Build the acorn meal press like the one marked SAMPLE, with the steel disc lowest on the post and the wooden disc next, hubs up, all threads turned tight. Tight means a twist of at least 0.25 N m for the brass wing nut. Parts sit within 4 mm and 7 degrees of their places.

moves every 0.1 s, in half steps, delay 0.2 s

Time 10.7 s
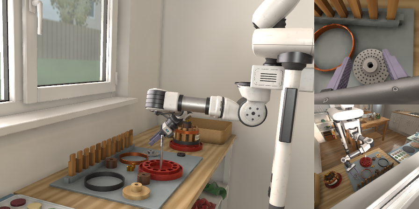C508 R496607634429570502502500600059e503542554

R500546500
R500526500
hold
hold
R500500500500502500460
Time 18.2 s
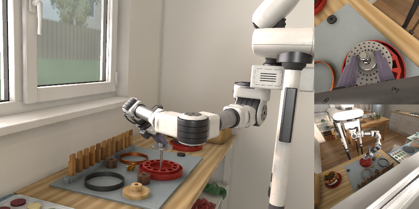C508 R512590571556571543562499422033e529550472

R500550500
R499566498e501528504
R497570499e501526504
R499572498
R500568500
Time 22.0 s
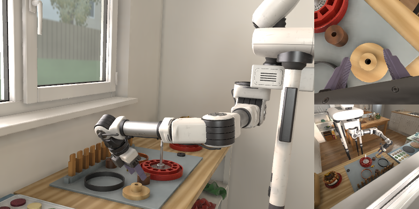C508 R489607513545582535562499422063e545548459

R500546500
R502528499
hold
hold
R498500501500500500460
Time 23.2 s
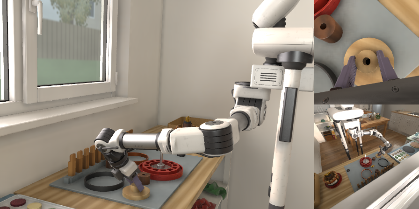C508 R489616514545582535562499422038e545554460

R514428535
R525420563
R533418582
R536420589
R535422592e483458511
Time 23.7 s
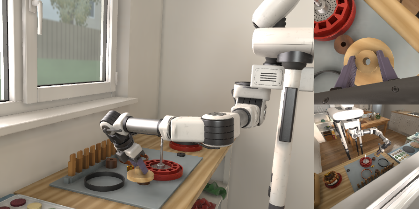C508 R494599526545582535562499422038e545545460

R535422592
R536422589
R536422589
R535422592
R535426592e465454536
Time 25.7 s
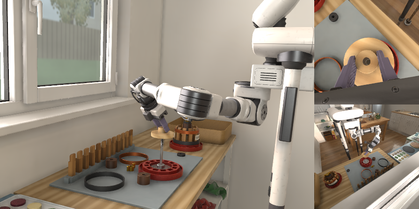C508 R512577572545582535562499422038e529532473

R500530500
R499528498e500504500
R499528498e500504500
R500526500e498510501
R500524500
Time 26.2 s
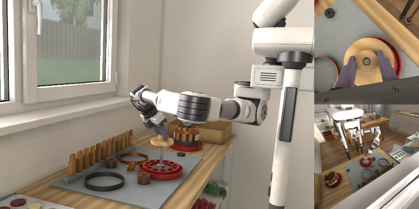C508 R512584571545582535562499422038e529534473

R500516500
hold
hold
hold
R500518500
R500538500
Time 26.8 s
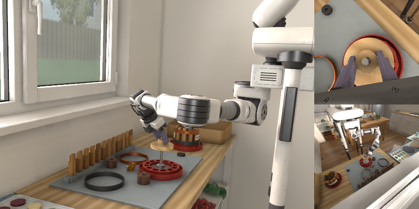C508 R512588572545582535562499422038e529536472

R497552499498502501500
R497558499
R500556500
R500550500
R500538500
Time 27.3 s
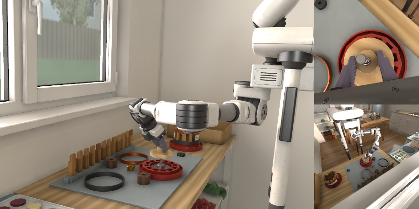C508 R512600571546582534561499421038e528543473

R500526500
hold
R500502500
hold
hold
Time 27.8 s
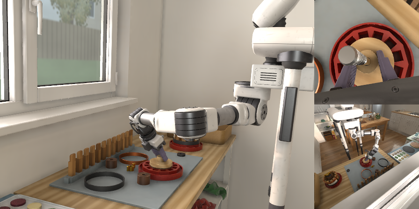C508 R512607571545582534561499421038e527546473

R500502500500500500513
hold
hold
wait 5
R497472499
R487450494499504503494
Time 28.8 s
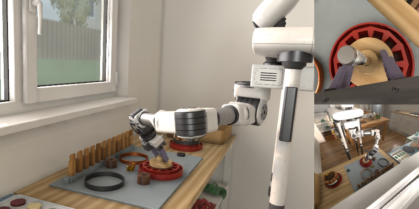C508 R512607571545582534561499421051e527546473

R451456481493518514500
R415478470486532523489
R387504461482540531500
R375526458484544535494e465470547
R373536456485544538500e471484540
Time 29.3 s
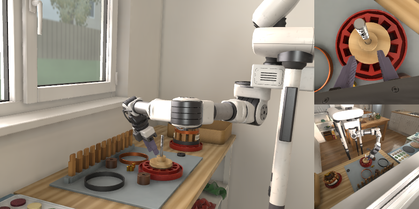C508 R496600566538591519545500411040e522537480

R371536457488544539495e477494533
R376536459492544538500
R384532465495540536500
R410524474497532529500
R439516482499522520500
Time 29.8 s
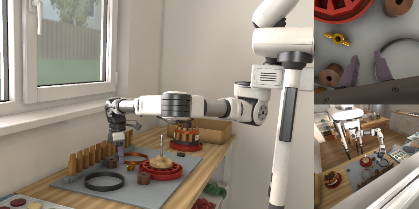C508 R463609555509600501507500400029e516536488

R470510490500510511500
R490506496500502504497
R499502498499500503497
R500500500501500502497
hold
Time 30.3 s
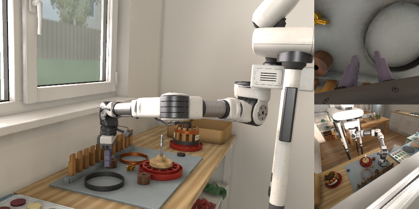C508 R455611552500600500497500400029e516537488

hold
hold
R503526501
R505548502500500500488
R505554502
R501544502
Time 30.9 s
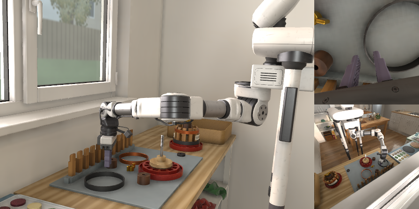C508 R456615552500600500497500400020e516540488

R500526500
hold
hold
R500500500500500500486
hold
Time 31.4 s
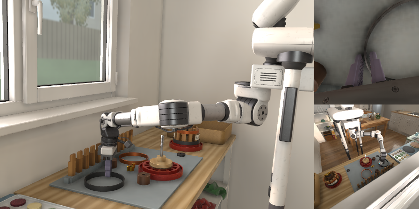C508 R456622553500600500497500400014e515543488

hold
hold
hold
hold
R500474500
R500446500
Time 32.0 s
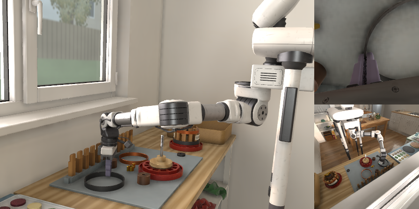C508 R456622553500600500497500400004e515543488

R502412499
R509390505
R525386518
R547396531
R571420547
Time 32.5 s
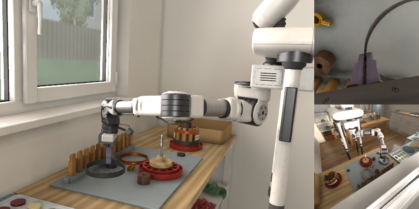C508 R457602554499600501498501400003e517531487

R588440557
R596452563
R598454562
R599456564
R597456564
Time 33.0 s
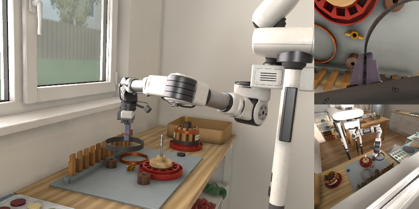C508 R478584567499600500498500400003e520519488

R598456566
R597462564499502498500e478496537
R588494557e471518540
R571536547499500498500
R542580528
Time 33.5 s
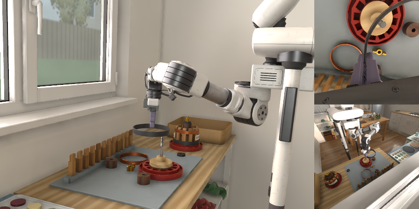C508 R504574584499600500497500400003e516515496

R515608511
R503618501
R499612498
R499586498
R500558500
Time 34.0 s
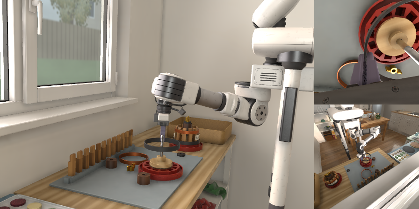C508 R511598589500600500497500400003e511527500

R500528500
hold
hold
hold
hold
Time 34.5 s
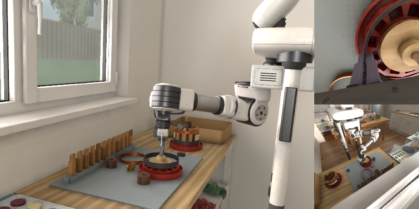C508 R511609589500600500497500400003e509531501

R500508500500500504500
R500516500499500507500
R502518499500500504500
R500514500499500503500
hold
R500502500
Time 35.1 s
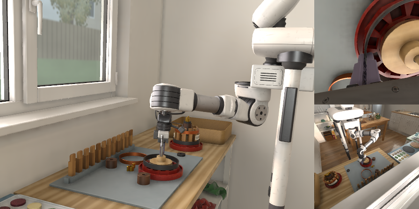C508 R511613589497600501497500400003e509532502

hold
hold
R499502498501500502513
hold
hold
hold
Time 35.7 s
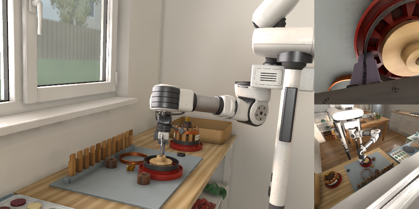C508 R511613589497600500497500400003e509532502

hold
R500500500
hold
hold
hold
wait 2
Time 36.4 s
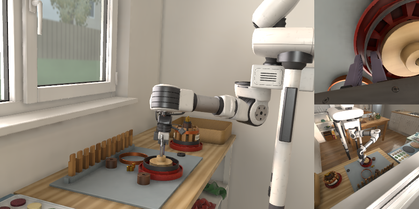C508 R511613589496600500497500400016e509532502

hold
R500474500
R496448500502494499500
R483442500502468499500
R468452500500440500500
R455468501499418498500
R451484500501406497503
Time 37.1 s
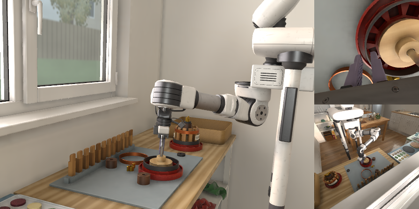C508 R509604589496600500513501401016e510526501

R449492501502404499500
R449492501500404500500
R449492501500402500500
R449492501502402499504
R449492501502402499500
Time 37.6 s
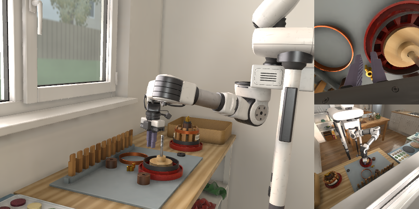C508 R495599589498600498584500445016e510523504

R449492501502404499505
R449492501501404502500
R448492499501402502500
R447490502503402501500
R447492502502402499500
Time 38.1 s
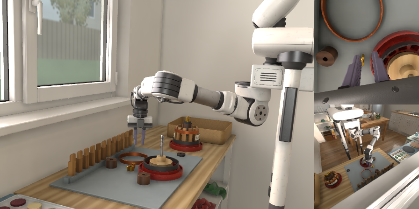C508 R482597589501600498595500532021e509521508

R449492501500404500500
R449492501501404502503
R449490501501402502500
R449492501501402502504
R447492502501404502500
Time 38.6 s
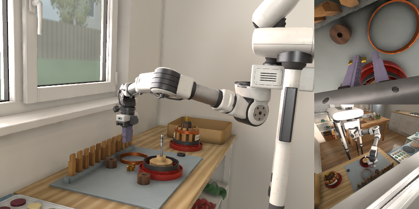C508 R468595590501600500534500594021e508518513

R447492502500404500500
R449490501500402500500
R449492501501402502500
R451492500501406502500
R453492502500414500503
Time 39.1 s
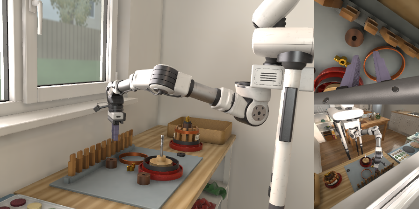C508 R454593590501600500447500585025e507517521

R463494500500432500500
R477498501500454500500
R489498500498476501500
R496498501
hold
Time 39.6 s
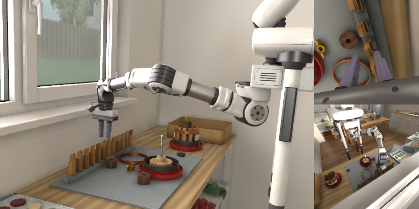C508 R444592590500600500408500540028e506517526

hold
hold
hold
R500524500
R499544498502500499493
R500550500
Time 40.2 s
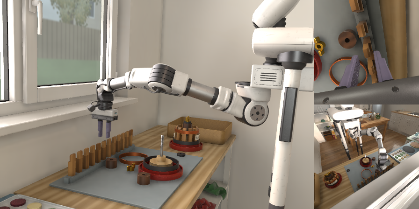C508 R444593590500600500407500537028e506518527

R500540500
R502524499
R500508500
hold
R500500500500500500479
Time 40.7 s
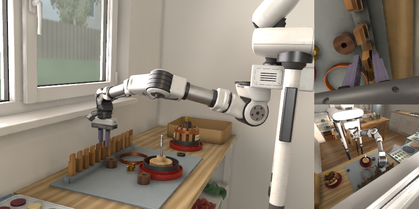C508 R444602590500600500407500537021e504522527

hold
hold
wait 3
R500472500
R502442499
R512408497501510502500
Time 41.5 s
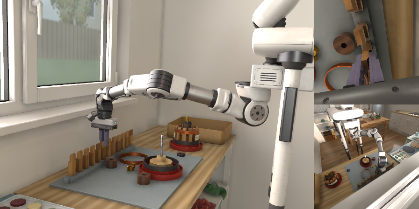C508 R444601590501600500407500537011e505521527

R525394492500526500500e517460472
R550404484500554500500e515480446
R571430478497580499500e518496428
R584450473498594501500e520496427
R588462473499600498500e518512428
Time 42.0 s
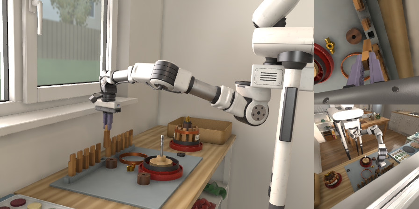C508 R451578588500600501421499562011e509513516

R590468472499600498500e517522431
R588472471499600498500e521510440
R588470471499600498500e525502445
R590468472499600498500e525504449
R590470472499600498500e522510452
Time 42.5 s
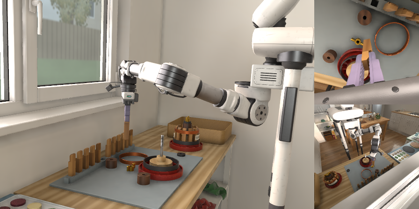C508 R474568580500600500500500600011e515515499

R588470473499600498500e526500457
R588470473499600498500e527498459
R590470472497600499500
R590470472499600498500
R590472472499600498500e526500468
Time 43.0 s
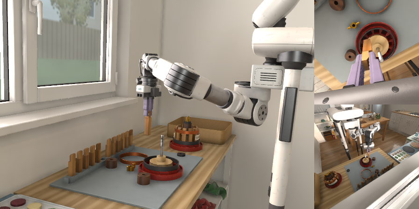C508 R498559573500600500579500561011e522515487

R588480473499600498500e525500471
R585498475497596499500e527496470
R565550480499574498500e517522472
R540598486499548498500e504548477
R519622494499524498500e491564484
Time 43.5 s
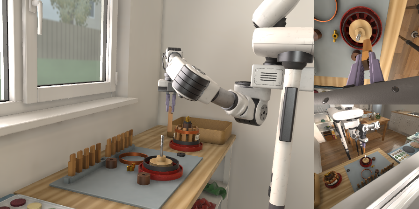C508 R520555566499600499597501478011e528517478

R506618500
R501594502
R500564500
R500532500
R500510500
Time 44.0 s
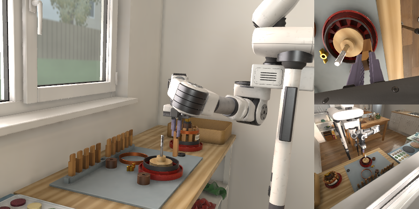C508 R524583565500600499593500463011e526530476

hold
hold
R500518500
R499534498502500499500
R499540498
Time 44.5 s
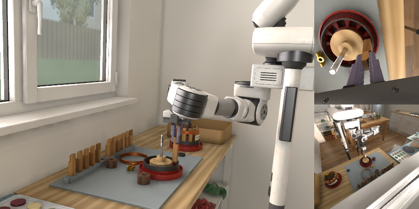C508 R524587565499600499593500463011e526532476

R500534500
R501532502
R500528500
R500518500
hold
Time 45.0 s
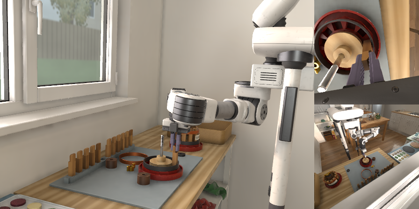C508 R524596565500600500593500463011e526536475

hold
R500502500500500500517
hold
hold
hold
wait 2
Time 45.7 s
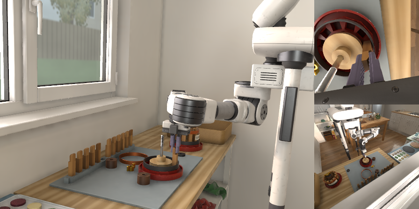C508 R524597565500600499593500463019e526537475

hold
hold
R500474500
R498444501
R493412503
